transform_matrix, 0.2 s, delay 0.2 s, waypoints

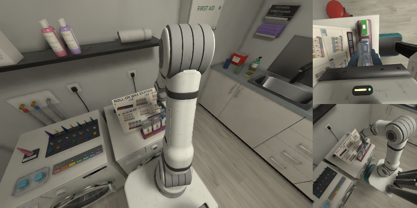R 418 -176 219, 1 -17 -99, -100 -3 -1, 37. Base. Camera -5 113 787, 62 -32 -71, -46 -89 0
matrix: 0.024 -1.000 0.011 0.418 -0.985 -0.025 -0.168 -0.176 0.168 -0.006 -0.986 0.219; gripper: 0.037
base: 0.000 0.000 0.000

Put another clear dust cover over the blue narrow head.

matrix: 0.019 -1.000 0.006 0.418 -0.987 -0.019 -0.157 -0.176 0.157 -0.003 -0.988 0.177; gripper: 0.000
